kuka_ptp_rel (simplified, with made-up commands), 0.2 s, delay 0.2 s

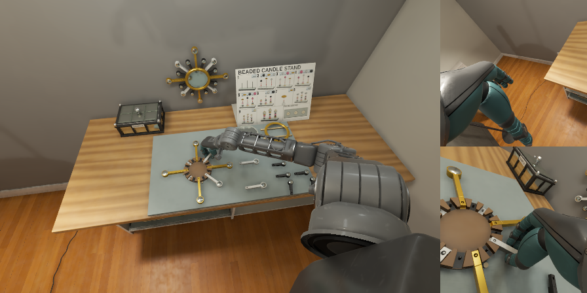R joints -22 46 8 95 35 -41 20, 434 -532 30, 2 0 -100, 96 -26 2, 15, tips 15 31 124, 24 62 126, 6 62 126, -10 43 56. L joints 77 37 -58 111 53 -100 60, 548 119 442, 0 0 -100, -100 0 0, 96, tips 15 12 123, 21 -106 124, 4 -106 125, -13 -107 122. Torso joints 540. Base. Head -68 54. Camera 188 -68 815, 22 -55 -81, -93 -38 0

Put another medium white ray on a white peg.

R: PTP_REL {A1 -1.31, A2 0.95, A3 1.82, A4 2.37, A5 0.77, A6 -1.76, A7 0.59}
R: GRIP(19.4)
R: SET_thumb({thumb_x -0.1, thumb_y 3.7, thumb_z 0.2})
R: SET_index({index_x -0.2, index_y 1.1, index_z -0.1})
R: SET_ring({ring_x 0.0, ring_y -1.1, ring_z 3.6})
